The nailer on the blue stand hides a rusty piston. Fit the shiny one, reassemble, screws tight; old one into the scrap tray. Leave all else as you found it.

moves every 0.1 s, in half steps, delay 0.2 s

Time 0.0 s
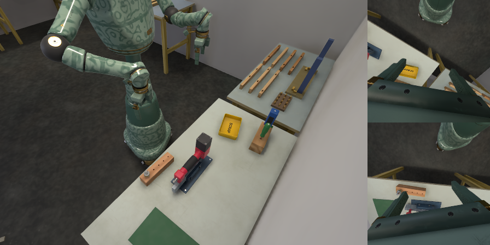C549 R455671423500600500532500595110e389586415 L524649506499600500533501595110e484612563

hold
E510500
E535501
E568502
E599503
E614504
E611504
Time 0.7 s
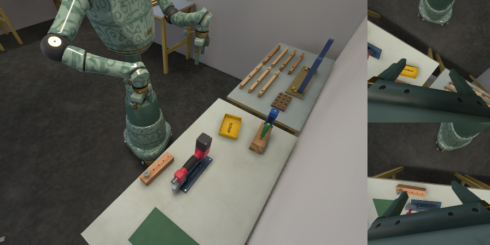C549 R455671423500600500532500595110e389586415 L524649506499600500533501595110e484612563

E588503
E554502
hold
hold
hold
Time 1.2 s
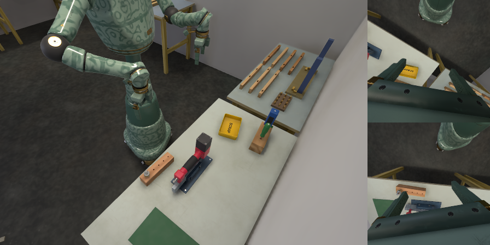C549 R455671423500600500532500595110e389586415 L524649506499600500533501595110e484612563

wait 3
R500498500 L500498500
Re499500498 Le499506496
Re498504494 Le497514492
Re498506494 L498500501e495518491
R500500500 L498500501e497514492
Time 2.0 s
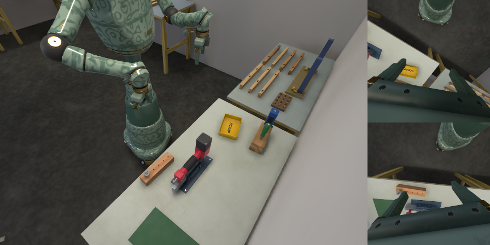C549 R455671423501600500532500595110e389587414 L524649506499600500532501595110e484613562

hold
hold
L500498500
hold
hold
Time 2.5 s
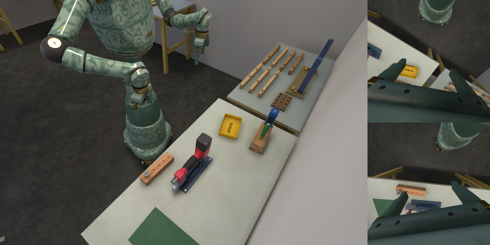C549 R455671423500600500532500595110e388587414 L524649506499600500533501595110e484615561

hold
Le512498511
Le525496519
Le525494519
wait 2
R498500501
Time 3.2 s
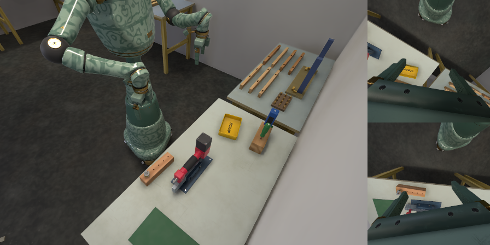C549 R455671423500600500532500595110e388587414 L524649506499600500533500595110e488614564

hold
hold
hold
B502499499
B504498497
B507496494
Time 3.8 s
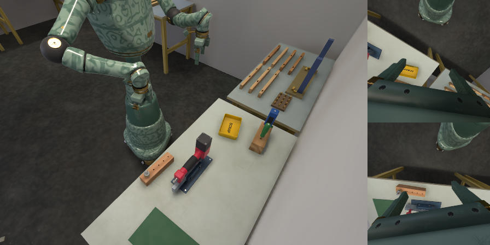C549 R455671423500600500532500595110e388587414 L524649506499600500533501595110e488614564

B509494492
B512493490
B514492489
B516490487
B518489485
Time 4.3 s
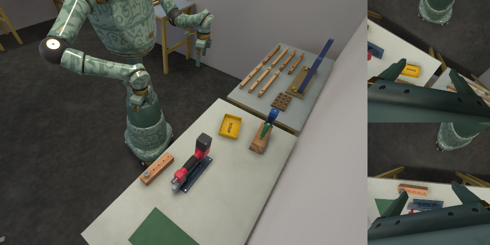C549 R455671418501600500534500594110e388587410 L526649499499600500535501594110e492614558

B521488483
B523487481
B525485479
B526484478
B528483477
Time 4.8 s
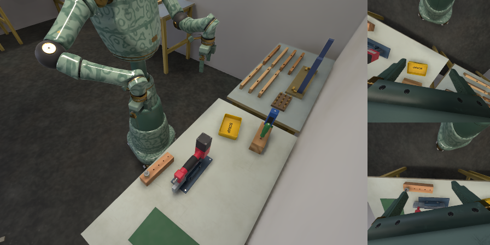C549 R455671406500600500540500591110e388587403 L532649481499600500541501591110e501614543

B529482476
B530482475
B531481474
B533480474
B533480473
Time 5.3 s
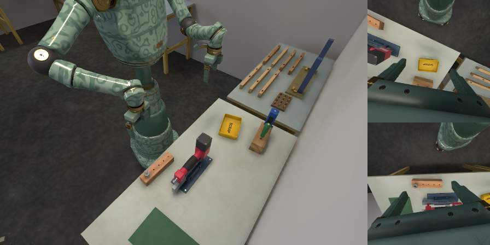C549 R454671391500600500547500588110e387587392 L537649460499600500548501588110e512614522

B533480473
B533480472
B533480473
B533480472
B533480473
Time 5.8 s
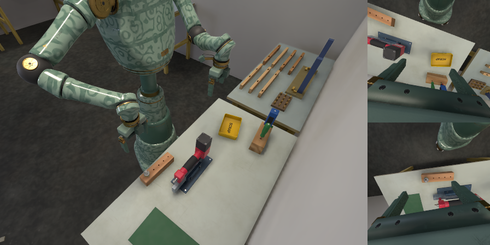C549 R452671373500600500556500583110e385587380 L540649433499600500557501582110e522614497

B532480473
B532481474
B530482475
B529483476
R500498503 B528483477
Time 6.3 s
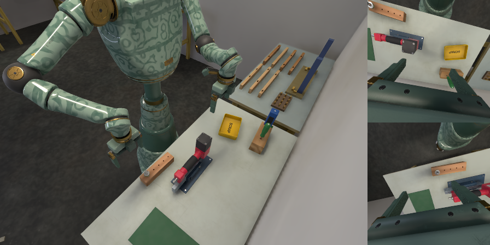C549 R446671353500600500564500577110e381587369 L541649404499600500565501576110e529614472

B527484479
B525485480
B522486481
B520487483
B519489485
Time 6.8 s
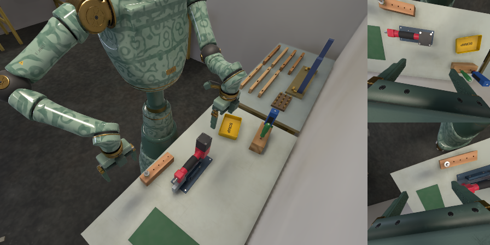C549 R442671339500600500570500571110e378587360 L540649383499600500571501571110e533614452

B517491486
B514492488
B512493490
B509494493
B507496495
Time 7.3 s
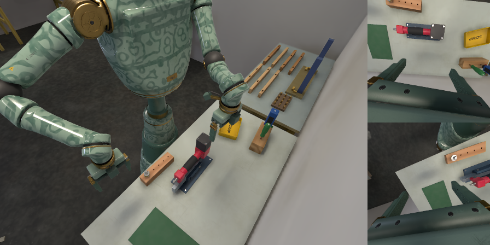C549 R438671332500600500573500568110e375587355 L539649371499600500574501567110e535614439

B504498497
hold
hold
hold
hold
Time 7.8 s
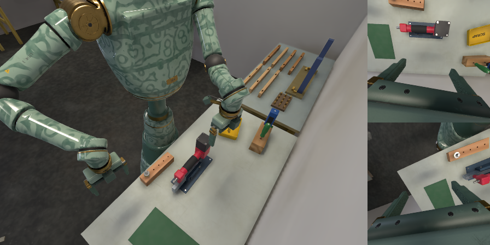C549 R437671330500600500574500567110e375587354 L538649367499600500575501566110e535614436

hold
hold
hold
hold
hold
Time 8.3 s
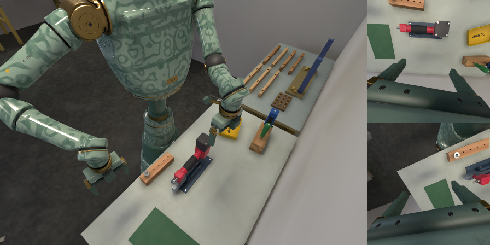C549 R437671330500600500574500567110e375587354 L538649367499600500575501566110e535614436

hold
L501500499499498501500
L503502497496496502500
L504504496494496500500
L502504494493494502500
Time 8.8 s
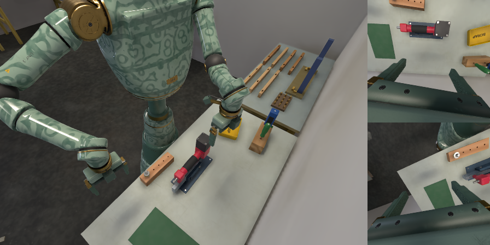C549 R437671330500600500574500567110e375587354 L538649367498600499574502567110e535614437

L505506491492492503500
L509506487489492503500
L512506484486490504500e522502514
L514506481482490502500e525504517
L517506478479490503500e524504518
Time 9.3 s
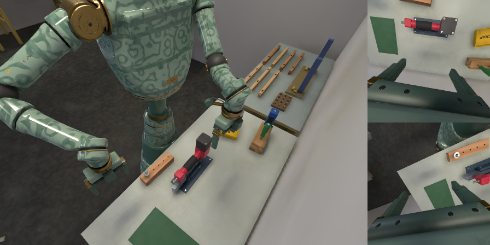C549 R437671330500600500574500567110e375587354 L540651364496599490569509572110e538615439

L521504473476490503500e524506518
L527500470473490500500e525504520
L532498467472490499500e525504523
L536494462467490498500e527504524
L542490459463492497500e530504527
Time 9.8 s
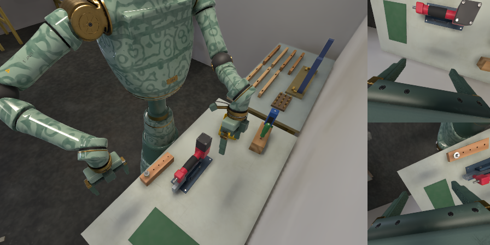C549 R437671330500600499574500567110e375587354 L546651357497595469562526574110e544615444

L544482459460494494500e532504531
L549474460457496491500e533502532
L551466460453498487500e533502535
L553456461452500484500e532500536
L552448466449504482500e532500536
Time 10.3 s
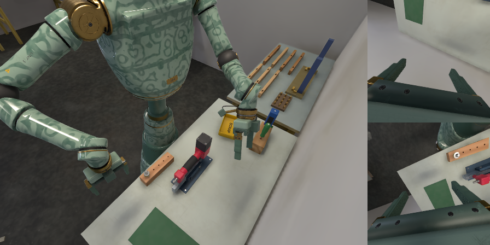C549 R437671330500600499574500567110e375587354 L559645345506575434561549562110e553616451

L547438472446506479500e535498539
L541430481446510476500e534496541
L536424489448512475500e532494542
L527418497446514473500e532494542
L516414509446518471500
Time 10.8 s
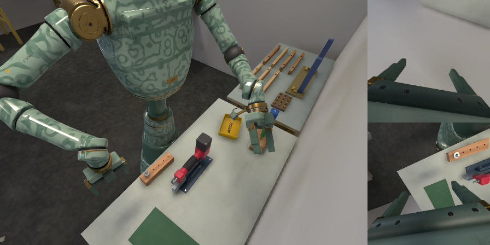C549 R437671330500600499574500567110e375587354 L570630339511541409574557535110e561615461

L505408521446522465500
L495402533445526456500
L481392545447532439500
L465392554451536419500e556450542
L450408562459540405500e556440539
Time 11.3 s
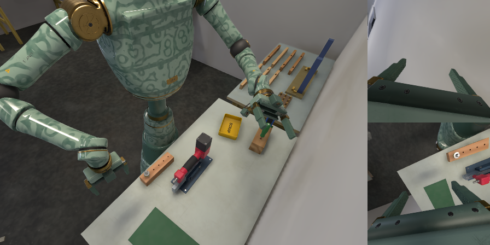C549 R437671330500600500574500567110e375587354 L571606345496493400594533494110e571611472

L440442567470542401500e552436538
L439474574479542401500e548434540
L447506581486544404500e542434540
L461530589495544410500e537434543
L477552595503544412500e531436544
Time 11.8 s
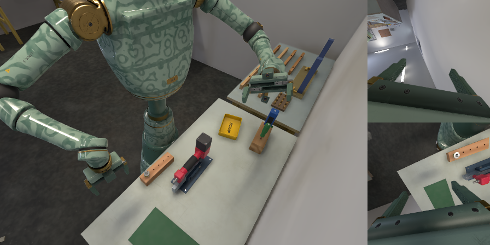C549 R437671330500600500574500567110e375587354 L557594363450491414576448461110e583595483

L497568599511542416500e525438547
L517576604515538420500e520440547
L536578607520534427500e514444547
L552576610524530431500e508450548
L565570611529526435500e504456547
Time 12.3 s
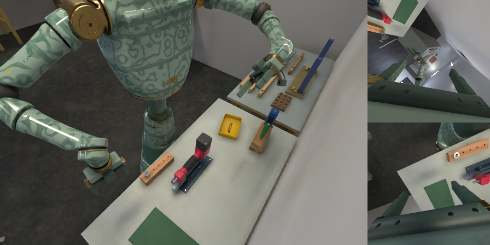C549 R437671330500600500574500567110e375587354 L557611389434542438508421439110e589579495

L574560609532522440500
L581550607532518446500
L583540603531512450500
L580530600530508454500
L576520595529506459500
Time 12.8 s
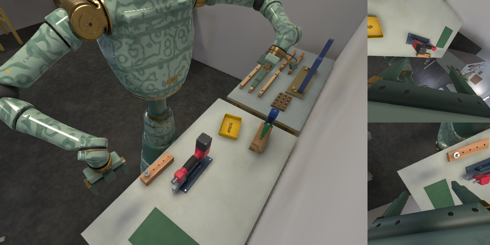C549 R437671330500600500574500567110e375587354 L576626417457584465460448424110e589569507

L572512588528504463500
L564506578526502467500
L557502572522500472500
L549498562518498476500
L540498554517498481500
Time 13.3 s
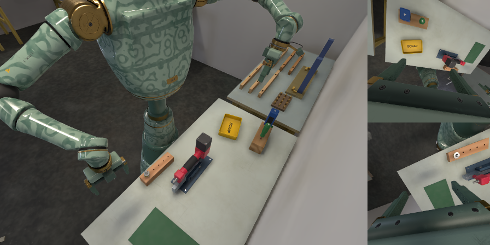C549 R437671330500600500574500567110e375587354 L593629440485598488447481418110e587564517

L534496546515498484500
L526496537512498487500
L517496526509498490500
L511498515
L505498507
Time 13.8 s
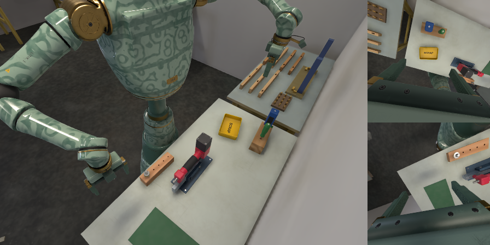C549 R437671330500600499574500567110e375587354 L601628451499600499447499415110e585562521

L503500503501500499500
hold
hold
L497498500
R501500499
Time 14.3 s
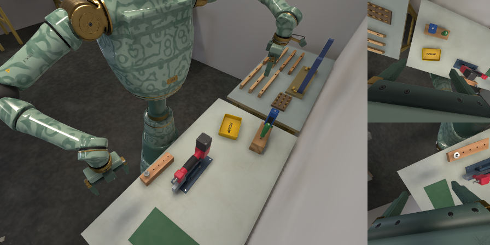C549 R437671330500600499574500567110e375587354 L602628452500600500447500415110e585562521

R505498494497498497500
R513498488494494495500 L500500500
R524496479488490492500e505502497
R536494468481486488500e508502494
R549490460476482484500e509502492
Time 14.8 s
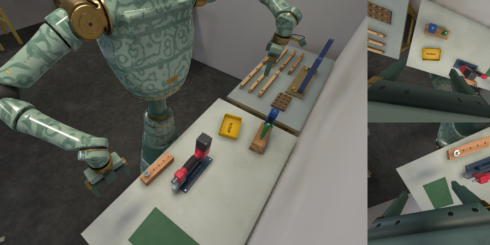C549 R440671327504600495571501570110e375588354 L602628452500600500447500415110e585562521

R560484454472476480500e509502492
R571476448466470478500e512504492
R583468446462464477500e515504489
R595456445456458474500e518506489
R606440447450452472500e519504488
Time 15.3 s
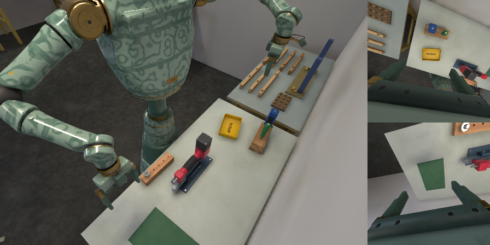C549 R459665313527592470551512585110e379589351 L602628452500600500447500415110e585562521

R616426456445446472500e520502486
R626412470439440472500e525504484
R630400487435434471500e526500483
R632388508430428473500e527498481
R628384534425422476500e529496480
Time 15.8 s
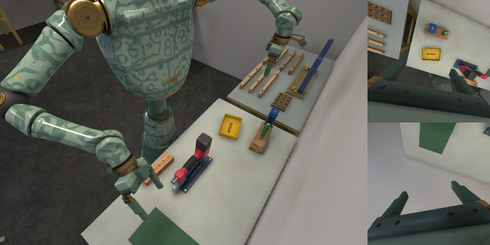C549 R487646305563563455517546587110e385590347 L602628452500600500447500415110e585562521

R620384561419420476500e531496480
R607390587415416478500e533492478
R590404609414414482500
R570424626410410487500
R548446636409410488500
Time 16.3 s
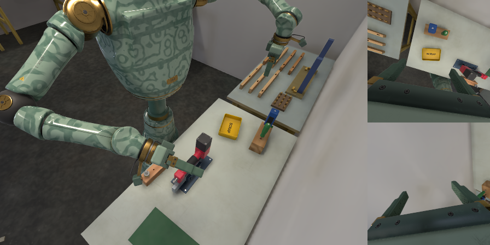C549 R518616326597521489482596523110e393588342 L602628452500600500447500415110e585562521

R525472637409410491500
R503498629410410495500e536482481
R481524612412412499500
R463546590412414505500
R450556562415418508500
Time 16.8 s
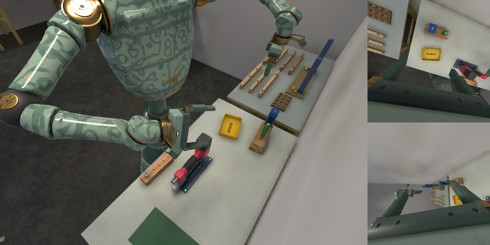C549 R521613355587528541499583444110e402583336 L602628452500600500447500415110e585562521

R441562533420422512500
R435564504424428516500e529470486
R434560481429434520500e525468487
R434552463433440524500e526468489
R437540447438448525500e525466490
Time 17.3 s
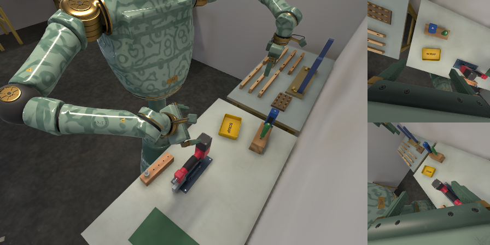C549 R506629362548571552543532416110e409574332 L602628452500600500447500415110e585562521

R442530435443454525500e521470492
R448518432451462526500e519472493
R455508433455468524500e517470493
R461500439462474522500e515472495
R466496445467480519500e511478497
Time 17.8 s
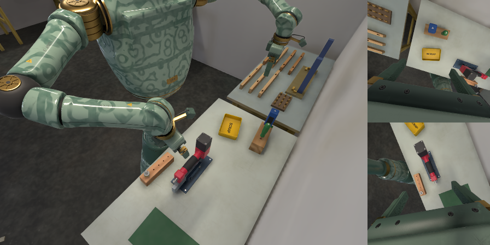C549 R492636344513597519572504431110e413566330 L602628452500600500447500415110e585562521

R475494453473484516500e510484498
R481494464480488514500
R487494475486492509500
R491496486
R496498496496500502500
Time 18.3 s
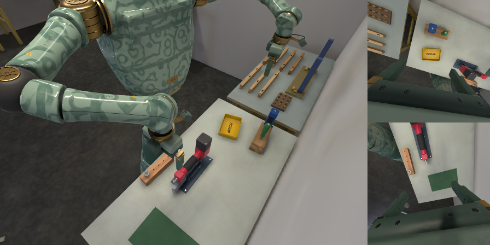C549 R487635335501600502579500439110e416562330 L602628452500600500447500415110e585562521

hold
hold
hold
R500502500 L500502500
R500512500e499518501 L500512500e500516503
R500524500e497532500 L499524501e499534501
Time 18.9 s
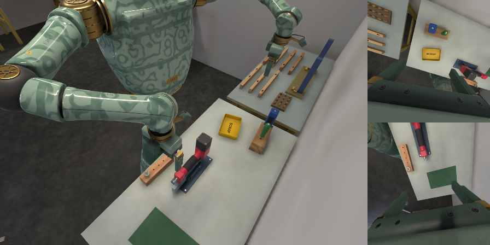C549 R486635334500600500579500439110e416562330 L602628452500600500447500415110e585562521

R497536500e497542500 L499536501e499546501
R500544500e500544500 L500544500e499548501
R500546500e501544499 L500546500e500546500
R500546500e501546499 L500546500e500546500
R499542501e499546499 L500542500e499548501
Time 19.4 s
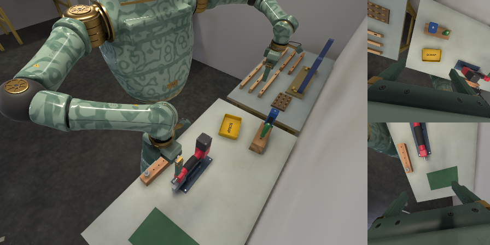C549 R486644334500600500579500439110e416572330 L602638452500600500447500415110e585573521

R499538501e499542499 L499538501e499544501
R500536500e499538499 L499536501e499540501
R500534500e501536499 L500534500e500538500
R500534500e500536497 L500534500e500538500
R499538501e500542497 L500538500e501542501
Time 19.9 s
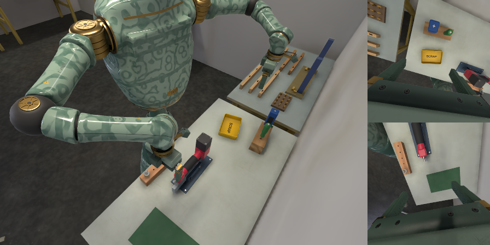C549 R486655334500600500579500439110e416583329 L602648452500600500447500415110e585584521

R499546501e500548497 L499546501e501550501
R500548500e500552497 L500548500e500552500
R500546500e500550497 L500546500e500550500
R500540500e500546497 L500540500e500546500
R500538500e500542497 L499540501e501544501
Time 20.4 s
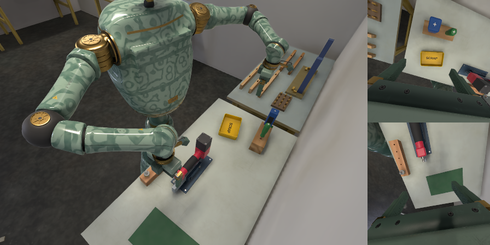C549 R486666334500600500579500439110e415595329 L602660452500600500447500415110e585596521

R499544501e500546497 L499542501e501546501
R499546501e500550497 L499544501e501550501
R500540500e498548496 L500540500e501550501
R499528499e498540496 L500528500e501542501
R499514499e497524497 L500514500e499526501
